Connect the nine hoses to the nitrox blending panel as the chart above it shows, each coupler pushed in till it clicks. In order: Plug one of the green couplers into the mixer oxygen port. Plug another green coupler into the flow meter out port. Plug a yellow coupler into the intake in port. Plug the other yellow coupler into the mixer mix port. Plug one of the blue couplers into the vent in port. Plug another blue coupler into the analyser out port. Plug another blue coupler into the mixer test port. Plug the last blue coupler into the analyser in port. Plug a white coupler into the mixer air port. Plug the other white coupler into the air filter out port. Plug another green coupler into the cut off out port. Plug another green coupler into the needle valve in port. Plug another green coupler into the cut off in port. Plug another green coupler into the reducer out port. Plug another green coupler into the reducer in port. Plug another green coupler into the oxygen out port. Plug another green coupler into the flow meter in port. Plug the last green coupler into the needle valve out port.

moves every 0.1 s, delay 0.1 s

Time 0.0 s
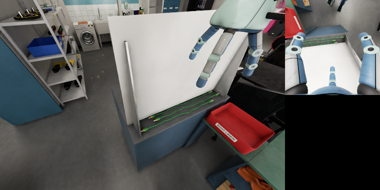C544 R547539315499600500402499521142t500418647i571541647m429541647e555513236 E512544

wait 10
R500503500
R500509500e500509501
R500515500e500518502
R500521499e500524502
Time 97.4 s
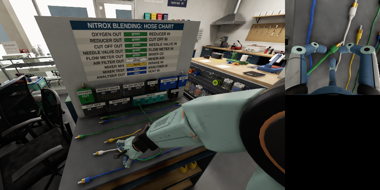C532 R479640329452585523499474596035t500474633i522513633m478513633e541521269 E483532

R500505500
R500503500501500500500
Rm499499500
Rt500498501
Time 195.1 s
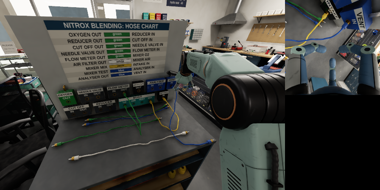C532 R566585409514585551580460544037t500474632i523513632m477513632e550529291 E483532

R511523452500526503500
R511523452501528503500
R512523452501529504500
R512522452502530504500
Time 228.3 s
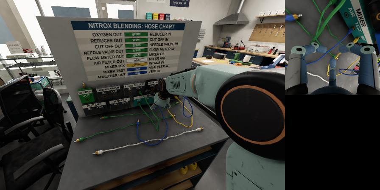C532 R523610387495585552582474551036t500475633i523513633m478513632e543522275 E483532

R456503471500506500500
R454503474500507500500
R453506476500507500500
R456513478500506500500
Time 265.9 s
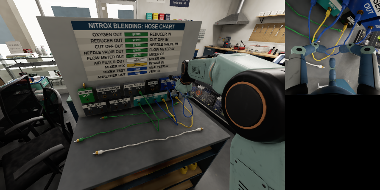C532 R565596397516586549596475513036t500474633i523513633m478513633e548524280 E483532

R517527470498532500500
R517527470498532500500
R519529468499532500500
R520530467499531500500
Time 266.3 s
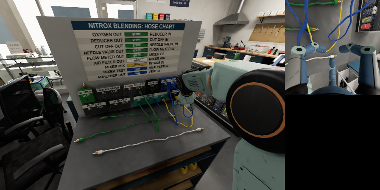C532 R572607384533587537593476474036t500474633i523513633m478513633e548524279 E483532

R521533468499529501500
R522536471499526501500
R521536482499518500500
R517532494499510500500
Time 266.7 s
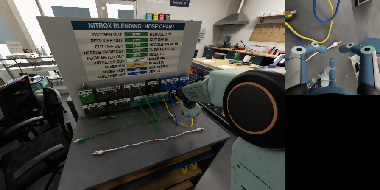C532 R582623369545588518572476435036t500474633i523513633m478513633e548526284 E483532

R512524501
R509517502500501500500
R505508501
R501502500
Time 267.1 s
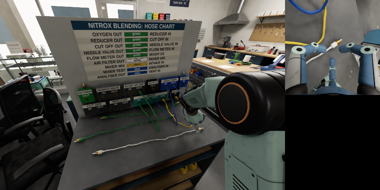C532 R587632369546588515568476431036t500474633i523513633m478513633e550528288 E483532

hold
hold
R503504500502502500500
R505509499503504500500
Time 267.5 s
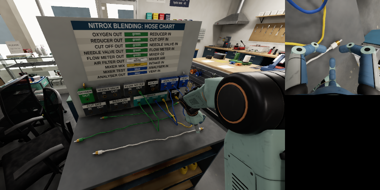C532 R587633369546588515568476431036t500474633i523513633m478513633e550528289 E483532

R506512499504505499500
R506513500505505499500
R505514500
R504514500501501500500
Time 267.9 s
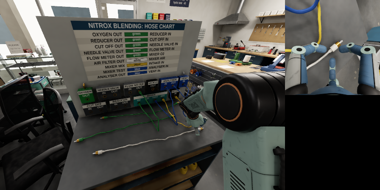C532 R590639369547586517563480425036t500474633i523513633m478513633e550530291 E483532

R502512500
R501509500
hold
hold
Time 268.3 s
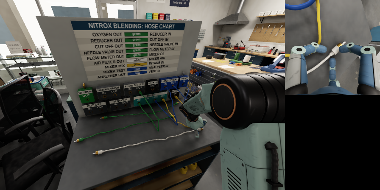C532 R591642369547586517563481424035t500475632i523513633m478513632e551531293 E483532

Rt500504500i495497499m504498500
hold
Rt500504500i496497500m504497500
R501502499t500504500i496498500m504497500
Ri500500501m504497500
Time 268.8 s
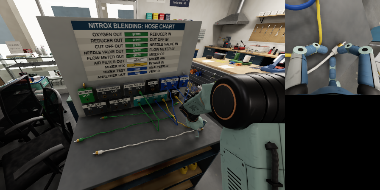C532 R591642369547586517563481424027t500478633i519511632m482510632e551531293 E483532

Rt500504500i501500500m504498500
Rt500504500m504498500
Rt500504500m504498500
Rt500504500m504498500
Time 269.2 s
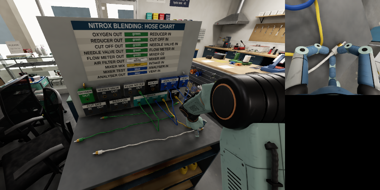C532 R591642369547586517563481424021t500482633i519510632m487508633e551531293 E483532

Rt500505500m499500500
Rt500505500i500501501m499501500
Rt500505500
Rt500505500
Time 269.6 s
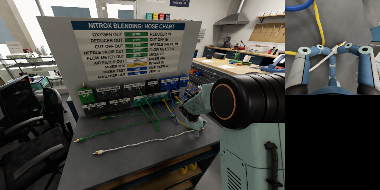C532 R591642369547586517563481424017t500487633i519510632m488507633e551531293 E483532

Rt500505500
Rt500501499i499500500m501499499
Rt500504497i494497498m506496497
hold
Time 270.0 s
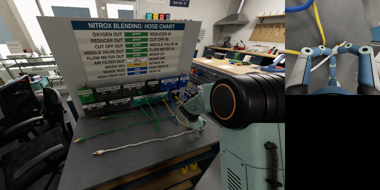C532 R591642369548586517563481424015t500490633i519511632m488508633e551531293 E483532

Rt500504497
hold
hold
R498491499500500500500
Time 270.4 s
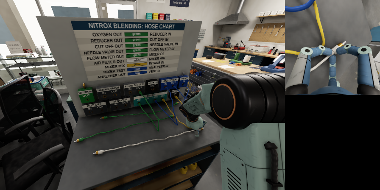C532 R591642369548586517563480424012t500490633i516510631m489507633e551531293 E483532

R495479499
R493466498501497501500t500504497i498498499m505496496
R490459496502493501500t500505497i497498499m506496496
R486458495502489501500t500506496i497498498m507495495
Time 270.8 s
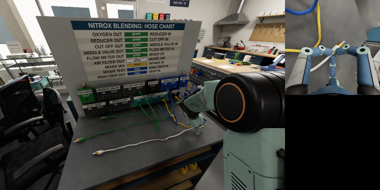C532 R589634368547586519564481425010t500491633i514509630m489507632e550528288 E483532

R483461495502485502500i496498498
R482467495502482503500t500507495i496497498m508494494
R481471495503482504500i496497498m509493493
R481474496503482504500t500508495i496497498m510493493
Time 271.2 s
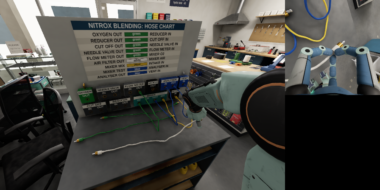C532 R581616366538586533581487443008t500491633i512507629m489507633e548520268 E483532

R481477497502482503500t500509494i495497498m511492492
R480480499501482504500t500509494m511491492
R478482500501482504500t500510494i496498499m512490491
R478485501501482504500t500510493m513490490
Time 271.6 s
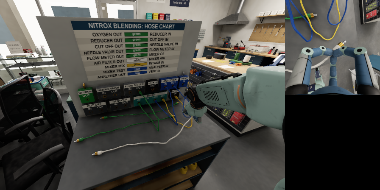C532 R573607366525587543593492463004t500492633i508504627m491508633e547518260 E483532

R476487502501482505500t500511492i495497498m514489489
R476489505501482505500t500512491i495497497m515488488
R476491506501481505500t500513491i494496496m515488487
R475493507501481505500t500513490i493496495m516487486
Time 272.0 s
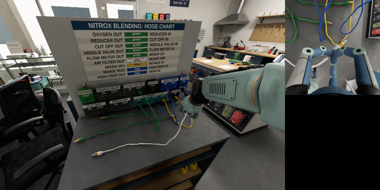C532 R563601367508587549599498488003t500493633i507504628m491509634e546517255 E483532

R475494508501482504500t500514490i493495495m517486485
R474497510500482504500t500514489i492495494m517486484
R474499513500481505500t500515488i491494493m518485483
R474502516500481505500
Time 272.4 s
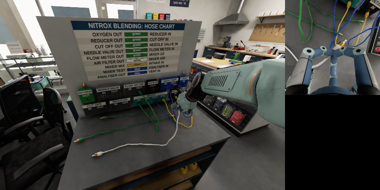C532 R550599371487586549598504519002t500494634i507505628m492509634e547518260 E483532

R475506519499482505500t500516487i490493492m519484481
R477511524499482505500
R480516528499482504500t500517486i489493491m520484480
R482523534499484504500i489492490m521483479
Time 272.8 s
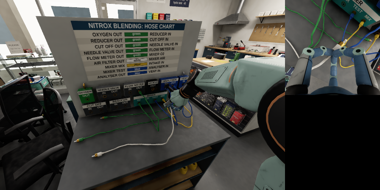C532 R539602380469585542589511544002t500494634i506505628m492509634e549522275 E483532

R483528538499488503500t500518485i488492489m521483478
R484531539500493502500m522482477
R483533538t500519484i487491488m522482476
R481534536i486491487m522482475
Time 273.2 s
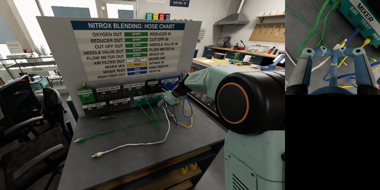C532 R531614396460585535581515557001t500494634i506505628m493510634e549532295 E483532

R479533533t500520483i486490487m523481474
R475527525i485490486
R474518517
R478510510t500520482m523480473
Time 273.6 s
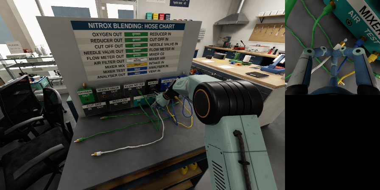C532 R521627408460585535580515558001t500494634i506505628m493510634e546542306 E483532

R484506506t500519484i487491488m522481476
R492503503t500517486i488492490m520482479
Rt500516488i491493492m518484482
hold
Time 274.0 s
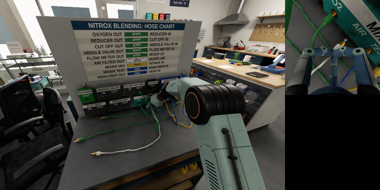C532 R515629411460584535581514557001t500494634i506505628m493510635e545544308 E483532

hold
Rt500516487i490493491m518483481
hold
R499499502500499500500
R499498504
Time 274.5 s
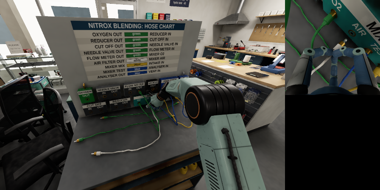C532 R515629411460584536581514557001t500494634i506505629m493510635e545544309 E483532

R499499505500499500500
R499498505500499500500
R498498505500498501500
R498499505
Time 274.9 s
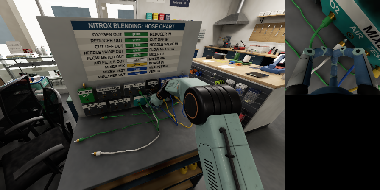C532 R515628413459584535580514559001t500494634i506505629m493510635e545545310 E483532

R499499506
R499499506
R498499506
R498501505
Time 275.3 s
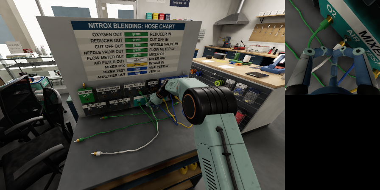C532 R514628415458584534579515560001t500494634i506505629m493510635e545547312 E483532

R498500505
R498500505
R498500506t500518485i488491489m520482478
R498500507t500519483i486490487m522481475
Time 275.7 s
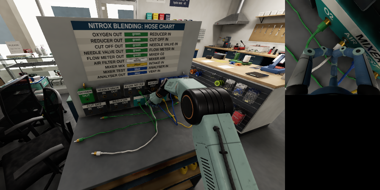C532 R513628418458584534579515560001t500494634i506505629m493510635e544550314 E483532

R498501507t500521482i484489485m524480473
R497500508
R497500509
R497501510501500500500t500521481m524480472
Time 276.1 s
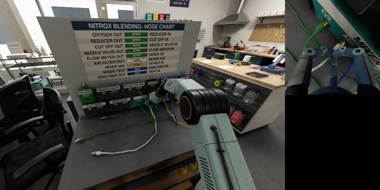C532 R513628420458584534579515560001t500494634i506505628m493510635e544551316 E483532

R497501509
hold
hold
R499500504500500500500t500518484i487491488m522483476
